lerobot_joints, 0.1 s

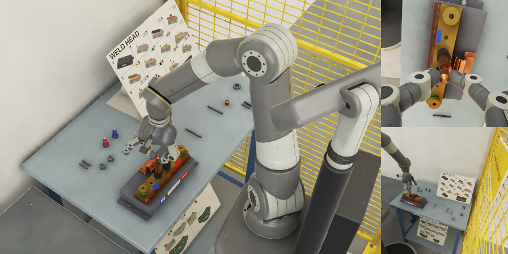R joints 45 12 34 131 -21 42 -13, 455 -85 188, 7 0 -100, 100 -2 7, 9, tips 0 -17 175, 30 96 176, 0 15 177, -30 96 176. Torso joints 831. Camera -69 748 1446, 29 -59 -75, -89 -45 0
{"j1.pos": 45.0, "j2.pos": 11.7, "j3.pos": 34.5, "j4.pos": 130.5, "j5.pos": -20.6, "j6.pos": 42.4, "j7.pos": -13.4, "grip.pos": 6, "thumb_x.pos": 0.0, "thumb_y.pos": -17.5, "thumb_z.pos": 175.0, "index_x.pos": 30.3, "index_y.pos": 95.8, "index_z.pos": 176.2, "middle_x.pos": 0.0, "middle_y.pos": 14.6, "middle_z.pos": 177.4, "ring_x.pos": -30.3, "ring_y.pos": 95.8, "ring_z.pos": 176.2, "t1.pos": 830.7}

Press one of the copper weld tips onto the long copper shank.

{"j1.pos": 44.7, "j2.pos": 11.9, "j3.pos": 34.3, "j4.pos": 130.2, "j5.pos": -21.1, "j6.pos": 42.7, "j7.pos": -13.0, "grip.pos": 0, "thumb_x.pos": 0.0, "thumb_y.pos": 3.7, "thumb_z.pos": 165.1, "index_x.pos": 30.3, "index_y.pos": 95.7, "index_z.pos": 176.3, "middle_x.pos": 0.0, "middle_y.pos": -19.3, "middle_z.pos": 159.4, "ring_x.pos": -30.3, "ring_y.pos": 96.2, "ring_z.pos": 175.9, "t1.pos": 830.7}
